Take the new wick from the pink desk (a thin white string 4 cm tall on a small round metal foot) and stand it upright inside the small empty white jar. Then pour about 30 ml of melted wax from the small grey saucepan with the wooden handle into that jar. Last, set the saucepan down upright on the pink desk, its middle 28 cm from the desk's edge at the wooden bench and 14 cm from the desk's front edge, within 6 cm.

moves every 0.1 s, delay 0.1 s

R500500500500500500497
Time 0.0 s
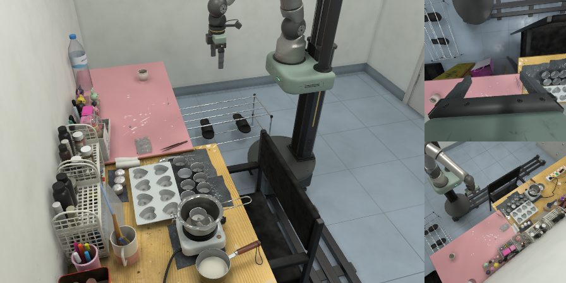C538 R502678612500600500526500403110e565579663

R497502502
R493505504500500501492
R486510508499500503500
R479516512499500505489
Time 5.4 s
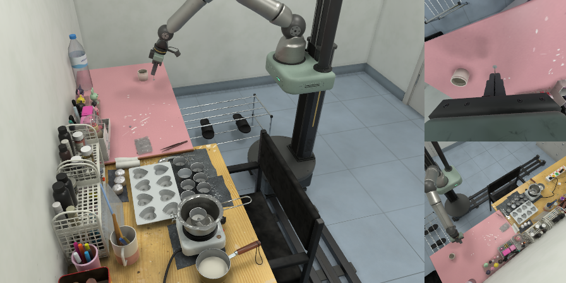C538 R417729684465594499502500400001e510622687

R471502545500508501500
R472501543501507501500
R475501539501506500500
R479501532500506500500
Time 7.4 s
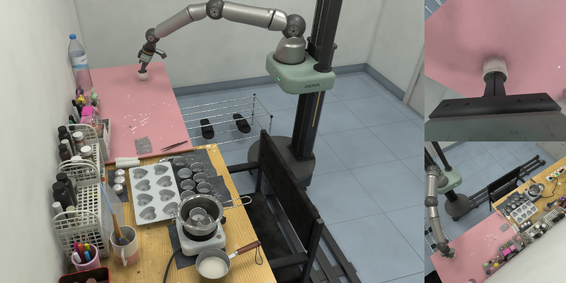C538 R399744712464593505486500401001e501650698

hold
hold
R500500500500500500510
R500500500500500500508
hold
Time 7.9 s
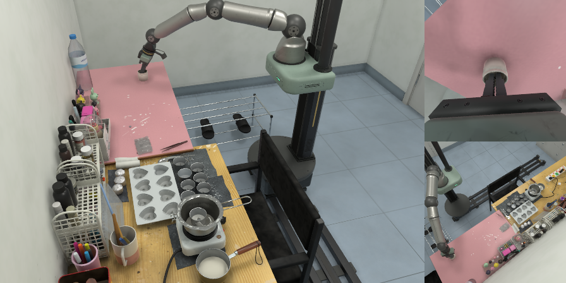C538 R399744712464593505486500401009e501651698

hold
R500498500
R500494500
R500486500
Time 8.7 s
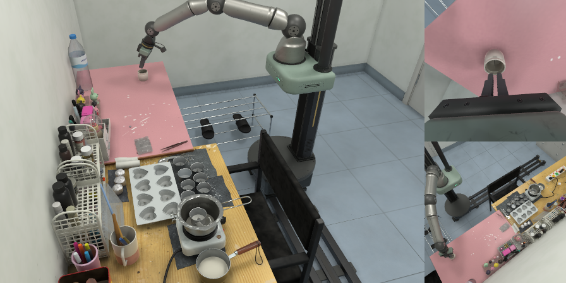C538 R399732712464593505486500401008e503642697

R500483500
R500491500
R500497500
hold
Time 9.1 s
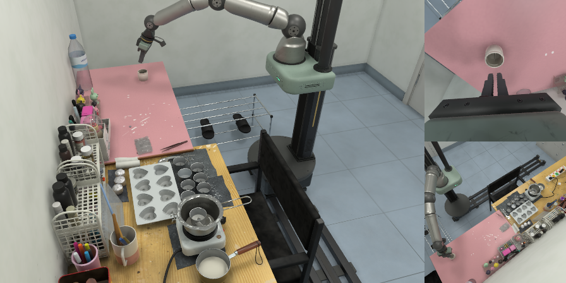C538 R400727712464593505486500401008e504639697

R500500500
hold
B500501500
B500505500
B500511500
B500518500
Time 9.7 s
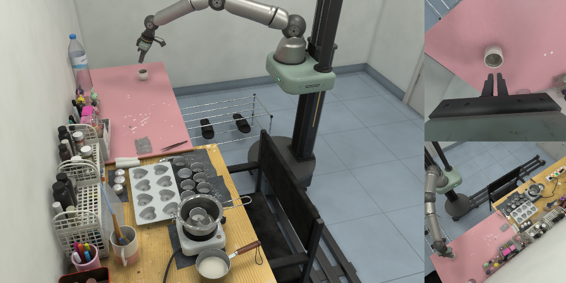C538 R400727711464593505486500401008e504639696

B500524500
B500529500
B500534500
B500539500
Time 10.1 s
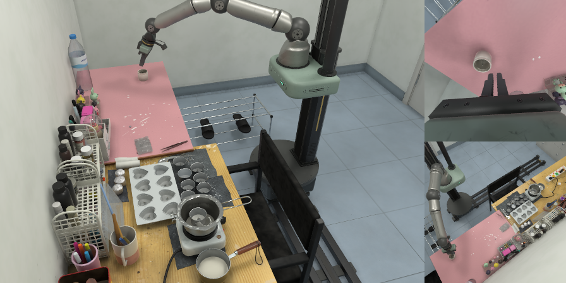C538 R403727700464593505486500401008e507639687

B500544500
B500548500
B500553500
B500557500
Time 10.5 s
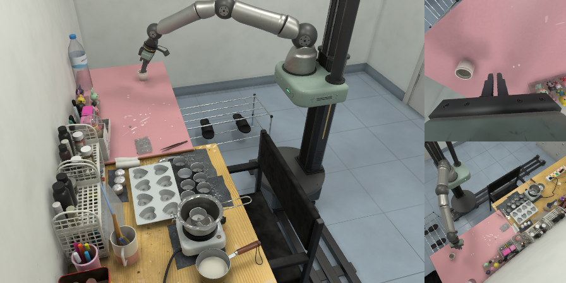C538 R409727678464593505486500401008e513639663

B500561500
B500563500
B500566500
B500568500
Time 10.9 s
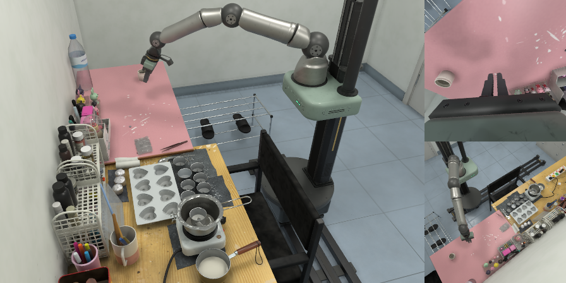C538 R416727651464593505486500401008e520639636

B500570500
B500572501
B500573501
B500573500
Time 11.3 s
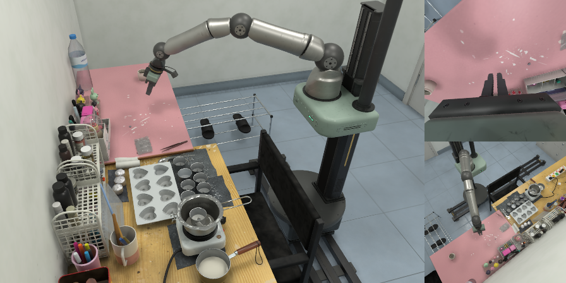C538 R424727620464593505486500401008e528639605

B500572500
B500572500
B500572500
B500570500
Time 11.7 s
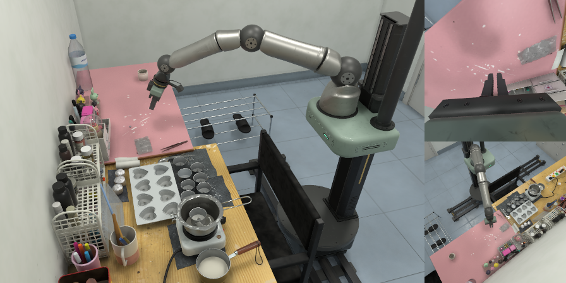C538 R432727589464593505486500401008e537639575

B500568500
B500565500
B500562500
B500559500
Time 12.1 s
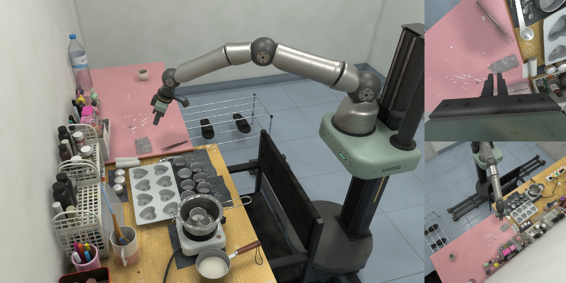C538 R439727565464593505486500401008e542639553

B500555500
B500551500
B500547500
B500542500
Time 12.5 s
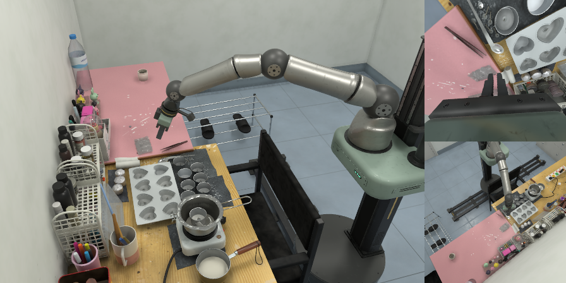C538 R446727539464593505486500401008e550639524

B500537500
B500532500
B500527500
B500521500
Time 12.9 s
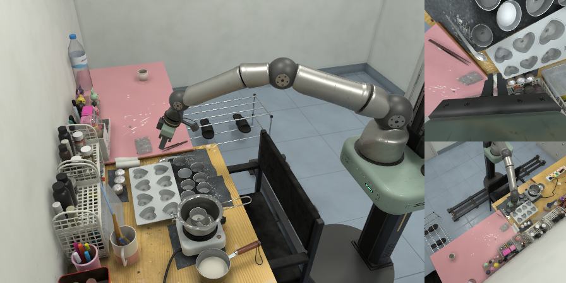C538 R449727525464593505486500401008e554639510

B500515500
B500509500
B500504500
hold
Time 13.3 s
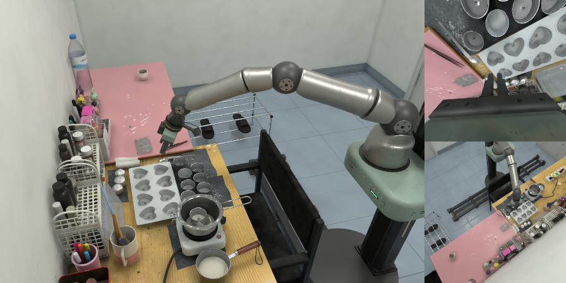C538 R451727521464593505486500401008e555639506

hold
hold
hold
R502499497499502500500
R504497494498504501503
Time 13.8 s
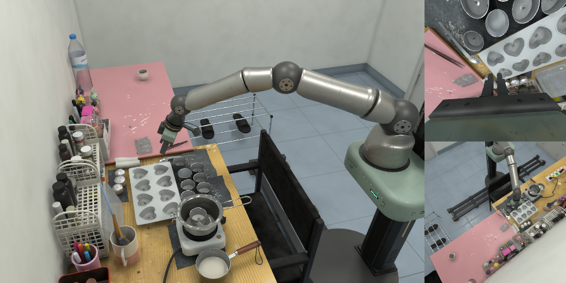C538 R451727521464593505486500401008e555639506

R507494489496507501500
R511492484493510501500
R514490479492513502500
R515488476491515502505
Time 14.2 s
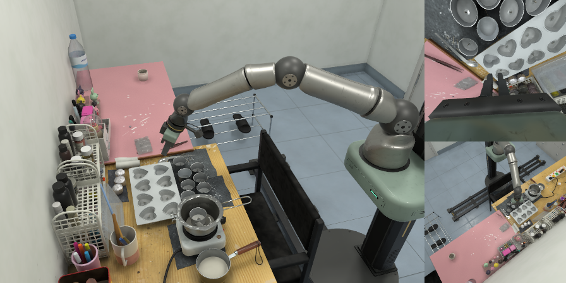C538 R454724515463593502474492404011e558630503

R515488475490516502500
R516489476490516502500
R516488475490515502500
R516488476490515502504
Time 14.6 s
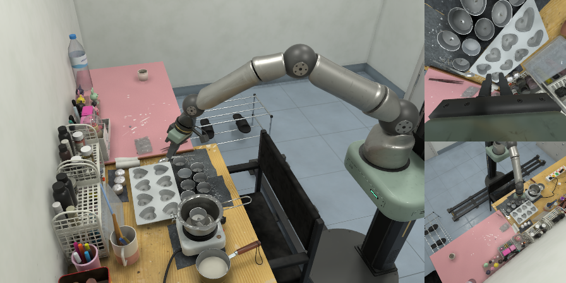C538 R461719504460591498452477415016e564618497

R516488476490516502500
R516488475490516502503
R515488474490515501500
R515489476490515501500
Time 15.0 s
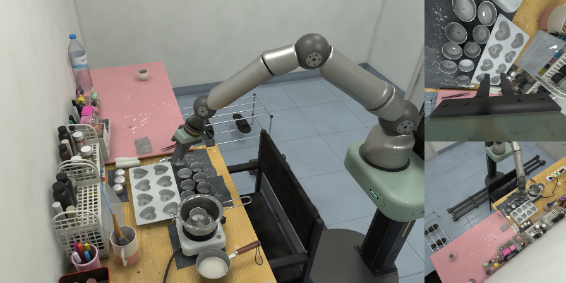C538 R468714493456589494435463434023e570609491

R516490476490515501500
R516490475490515501504
R516491475490515501500
R516492475490516501500
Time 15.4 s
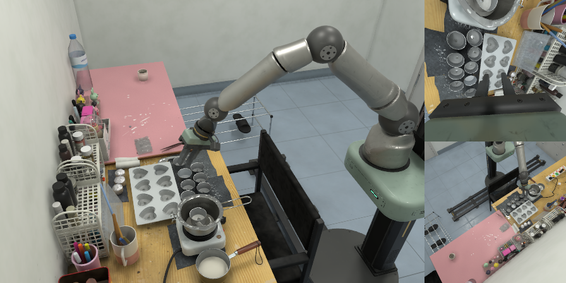C538 R475709482452587491423453457027e576602486

R517492475489515501500
R517493474489515500505
R517494474489515500500
R516495473489514500500
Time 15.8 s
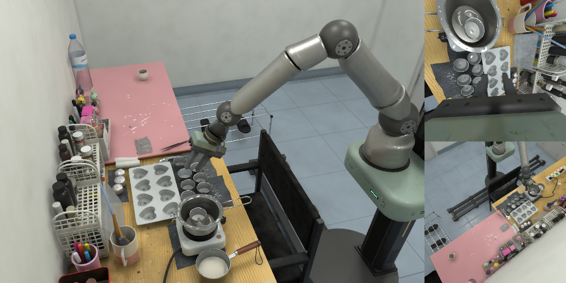C538 R482706473449586489417448481032e581598481

R517496474488514499500
R517496474488514499505
R518497473488514499500
R518497474488514499500
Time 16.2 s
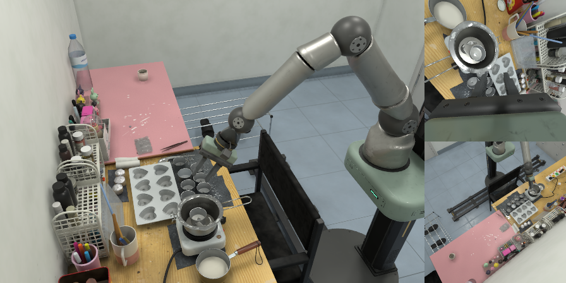C538 R489704461447584486415448509037e587594477

R517499474488513499500
R517499473487513498504
R517500473487513498500
R518501472487513498503
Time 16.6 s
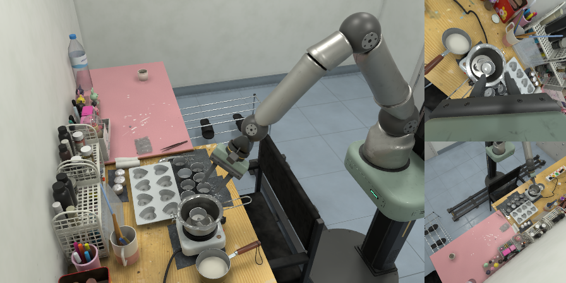C538 R498703448445581480420455539041e592590476

R517501473487513498500
R517500473487513498500
R517500473487513498500
R518501473487513498504
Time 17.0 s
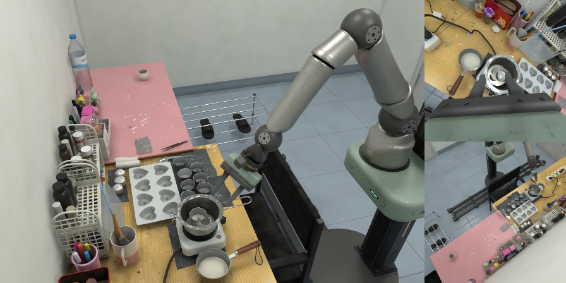C538 R506703436443579476429467562044e591590480

R517503474487513499500
R516506474487513499500
R515518477487512498500
R512530480488511498500
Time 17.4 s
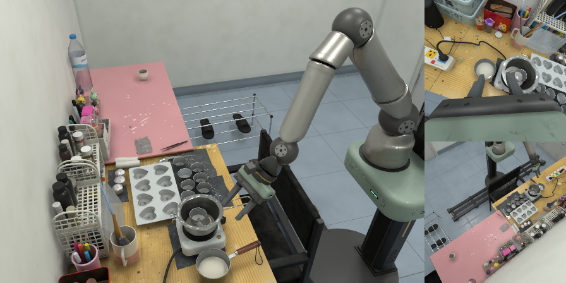C538 R512705426440575473441481579048e587592485

R507542488489510499500
R503549494492508500503
R500548499494505500500
R500541499495504500500
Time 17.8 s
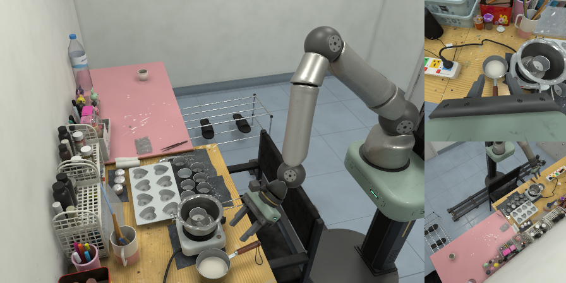C538 R516725420437572471455496589051e567613490

R500528500497503500500
R500517500498501499500
R501508501
R500503501500500500500
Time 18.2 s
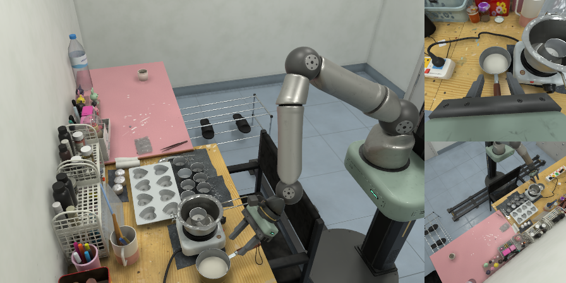C538 R516736420436571470458500591051e562622491

hold
hold
R500503500500500500497
R500509500500500500493e497506496
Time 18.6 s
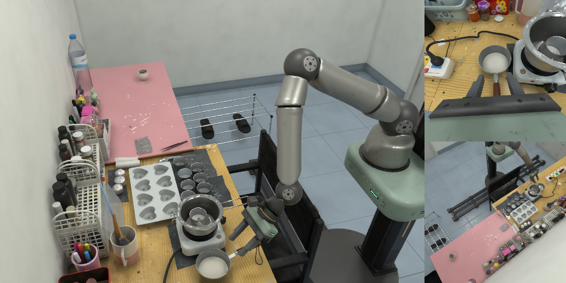C538 R516736420436571470458500591051e561622491

R499517499
R499523499500500500495
R499526500
R499523500500500500496
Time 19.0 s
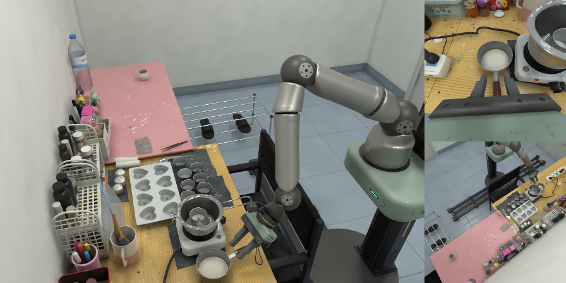C538 R515744420436571470458500591039e557630490

R499517500
R500511500
hold
hold
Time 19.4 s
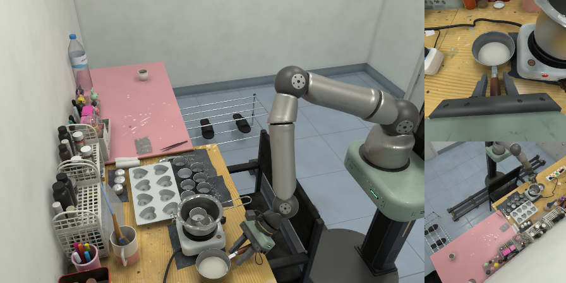C538 R515751419436571470458500591035e556635489

R500501500500500500465
hold
hold
hold
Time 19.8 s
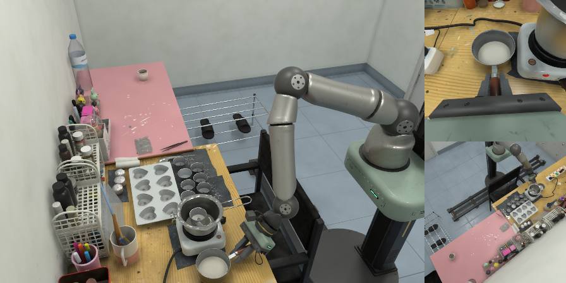C538 R515751419436571470458500591019e556635489

hold
hold
R500495499
R500489498
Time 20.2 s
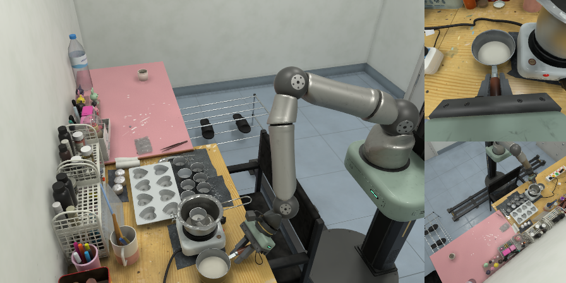C538 R515751419436571470458500591019e556635489

R501477496
R501466496
R502458495
R501454496
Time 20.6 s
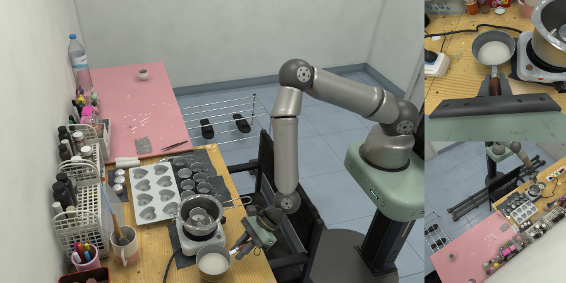C538 R516742418436571470458500591019e559627489

R501451497
R500449497
R500454498
R501462498
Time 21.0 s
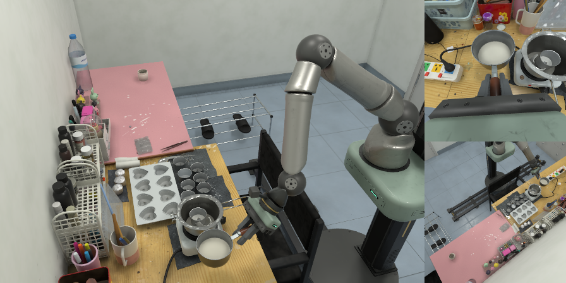C538 R516718417436571470458500591019e573605489

R500474498
R500484499
R499492500
hold
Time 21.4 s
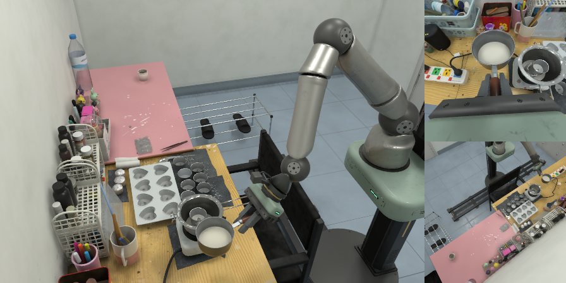C538 R516709416436571470458500591019e579599488

hold
hold
hold
hold
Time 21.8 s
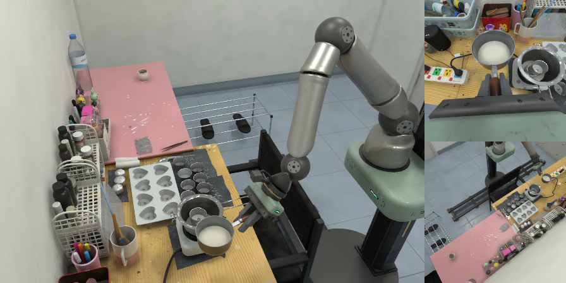C538 R516708416436571470458500591019e579599488

hold
hold
hold
hold
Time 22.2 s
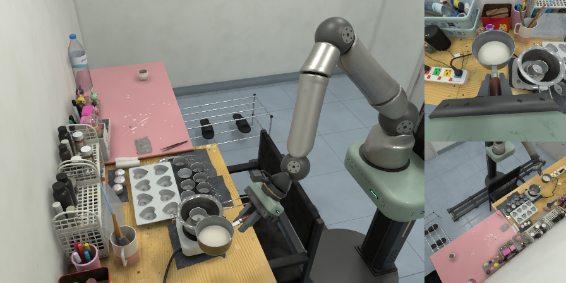C538 R516708416436571470458500591019e579599488

hold
hold
B500496500
B500491500
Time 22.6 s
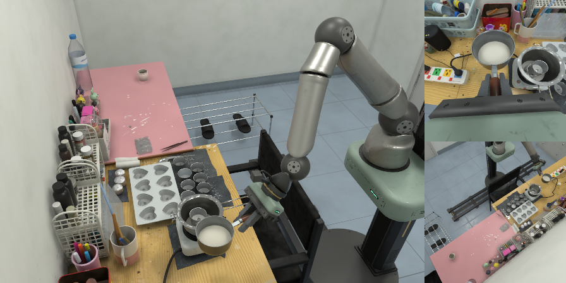C538 R516708416436571470458500591019e579599488

B500484500
B500477500
R500499500499500501500 B500471500
B500466500
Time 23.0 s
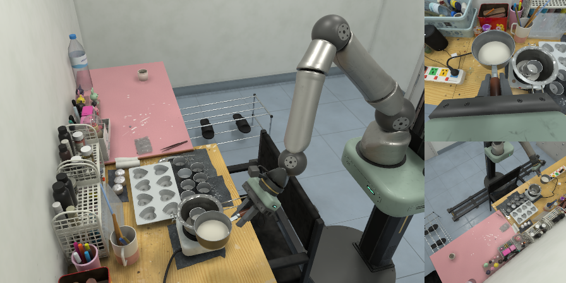C538 R515708422436571470458500591019e578599494

B500460500
B500454500
B500449500
B500445500
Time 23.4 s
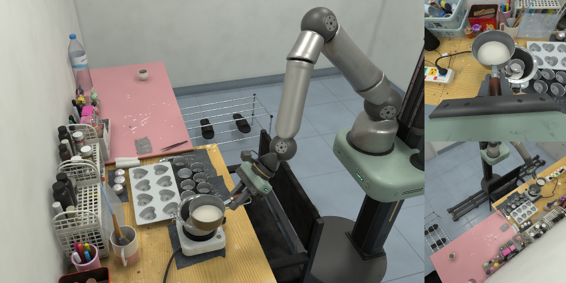C538 R509708442436571470458500591019e571599517

B500441500
B500437500
B500435500
B500432500
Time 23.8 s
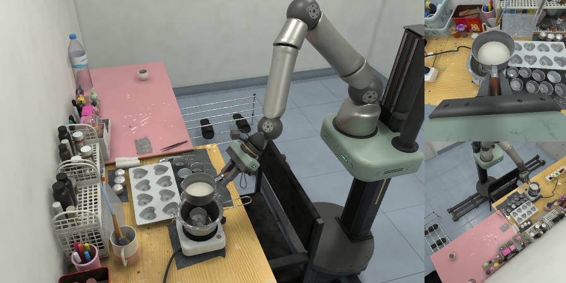C538 R503708464436571470458500591019e566599536

B500430500
B500428500
B500428500
B500428500
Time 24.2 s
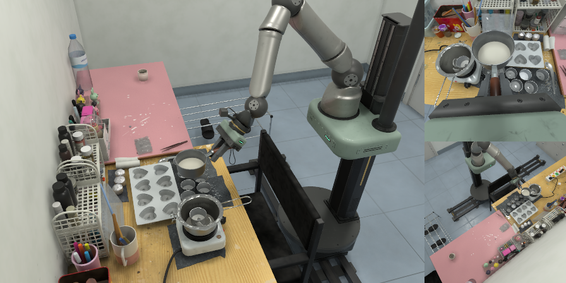C538 R494708497436571470458500591019e556599574

B500429500
B500430500
B500432500
B500433500
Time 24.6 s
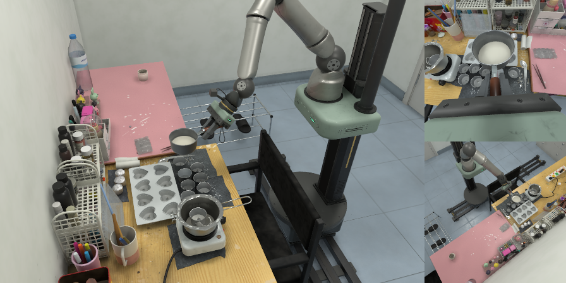C538 R486708528436571470458500591019e548599603

B500436500
B500440500
B500444500
B500448500
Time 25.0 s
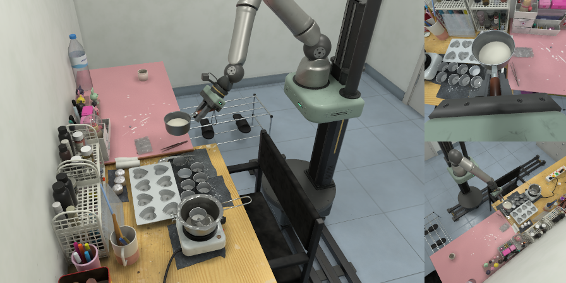C538 R480708551436571470458500591019e543599624

B500452500
B500458499
B499464499
B500470500
